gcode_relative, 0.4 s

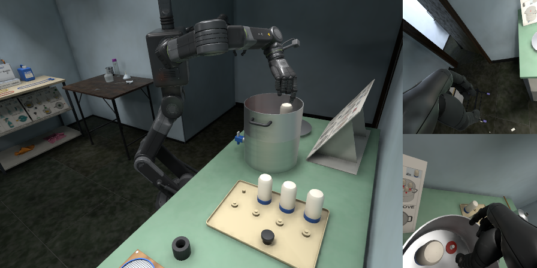R 450 -398 307, 1 0 -100, 26 -97 0, 41, tips 15 9 124, 15 85 126, 7 43 74, -10 40 66, -21 39 60. L 386 332 339, 0 -1 -100, -100 0 0, 26, tips 15 -26 124, 24 -67 125, 6 -67 125, -10 -41 66, -21 -39 60. Base. Camera 144 -1261 641, -3 88 -48, 100 -1 -8

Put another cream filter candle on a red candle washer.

T1 G91 G1 X-49.5 Y-88.8 Z-5.8 A0.0 B0.1 C27.7 S40.9
T2 G91 G1 X-1.9 Y-1.9 Z1.2 A0.1 B-0.1 C0.0 S25.8
